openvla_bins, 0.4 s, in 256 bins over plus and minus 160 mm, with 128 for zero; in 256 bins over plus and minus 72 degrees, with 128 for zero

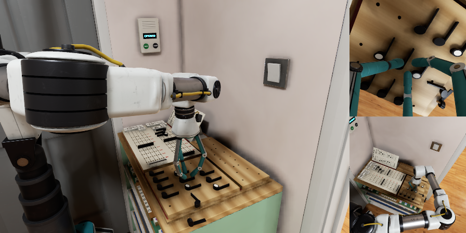R 41 189 685, 6 94 34, 41 29 -87, 17, tips 0 -15 199, 13 7 199, -13 7 199. Base. Camera 1249, -5 -94 -34

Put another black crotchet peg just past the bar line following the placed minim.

129 141 132 128 128 128 24 128 128 128 128 128 128 128 128 128 128 128 128
